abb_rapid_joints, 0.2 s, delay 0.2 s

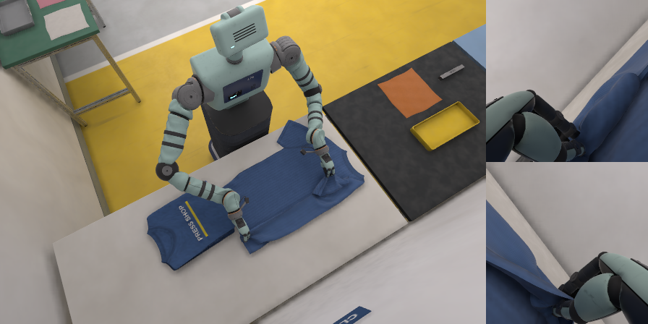R joints 56 56 -74 89 7 -58 110, 632 -280 856, 49 -14 -86, 87 0 50, 0, tips 10 31 105, 18 39 104, 3 39 105. L joints 21 31 -26 105 5 -58 65, 565 209 860, 50 0 -86, -86 0 -50, 0, tips 13 -28 104, 18 -40 105, 3 -36 104. Torso joints 262. Base. Camera 727 -314 2051, -33 15 -93, 47 88 -3
T_ROB_R: MoveAbsJ [55.8,56.3,-73.8,89.4,7.3,-57.6,110.0], vmax, fine, tool0;
T_ROB_R: g_MoveTo 0.0;
T_ROB_R: Set_thumb [9.9,31.3,105.0];
T_ROB_R: Set_index [18.0,38.8,104.3];
T_ROB_R: Set_middle [3.0,39.3,105.0];
T_ROB_L: MoveAbsJ [20.6,31.4,-25.6,105.2,5.0,-57.9,64.7], vmax, fine, tool0;
T_ROB_L: g_MoveTo 0.0;
T_ROB_L: Set_thumb [13.1,-27.5,104.1];
T_ROB_L: Set_index [17.9,-39.6,104.7];
T_ROB_L: Set_middle [3.1,-36.3,104.3];
Set_torso [261.6];
Set_base [0.0,0.0,0.0];

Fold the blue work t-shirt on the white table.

T_ROB_R: MoveAbsJ [55.5,56.3,-73.7,89.6,7.2,-57.8,110.2], vmax, fine, tool0;
T_ROB_R: Set_thumb [17.1,64.7,87.7];
T_ROB_R: Set_index [13.9,18.8,92.4];
T_ROB_R: Set_middle [4.9,28.7,98.5];
T_ROB_L: MoveAbsJ [20.2,31.3,-25.7,105.2,4.5,-57.7,64.8], vmax, fine, tool0;
T_ROB_L: Set_thumb [16.8,-56.6,90.6];
T_ROB_L: Set_index [14.6,-19.0,93.1];
T_ROB_L: Set_middle [4.9,-28.1,99.2];
